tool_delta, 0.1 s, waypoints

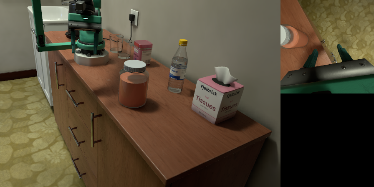R -174 279 798, 5 91 -41, -97 -6 -25, 64. Camera 446, 4 48 88, 100 -9 0

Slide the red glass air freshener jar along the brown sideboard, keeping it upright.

R482440525506500489489
